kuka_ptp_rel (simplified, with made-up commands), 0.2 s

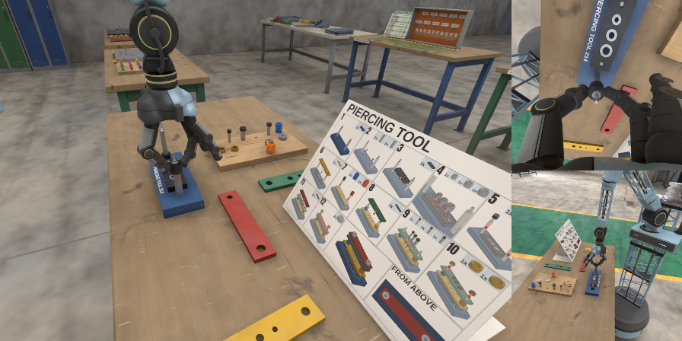R joints 33 41 -1 137 31 2 -21, 405 -234 128, 0 0 -100, 72 -70 0, 23, tips 0 -25 176, 30 98 175, 0 21 178, -30 98 175. Torso joints 735. Base. Camera -144 -483 471, 84 9 -54, 11 -99 1

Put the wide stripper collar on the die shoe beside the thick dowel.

PTP_REL {A1 1.95, A2 3.08, A3 1.99, A4 -0.81, A5 -0.32, A6 -2.64, A7 -0.17}
GRIP(8.5)
